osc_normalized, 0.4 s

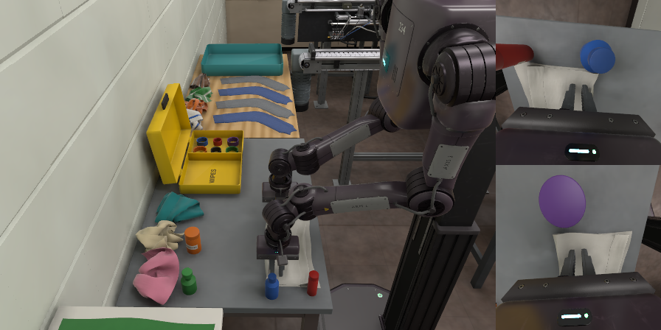R 368 -82 17, -1 0 -100, -100 -1 1, 12. L 383 144 14, 0 0 -100, 100 0 0, 12. Base. Camera 424 869 905, 4 -81 -59, -100 -4 -2

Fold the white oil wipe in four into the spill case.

[-0.164, -0.019, -0.023, 0.000, 0.000, 0.000, 0.78, -0.185, -0.015, 0.003, 0.000, 0.000, 0.000, 0.78, 0.000, 0.000, 0.000]
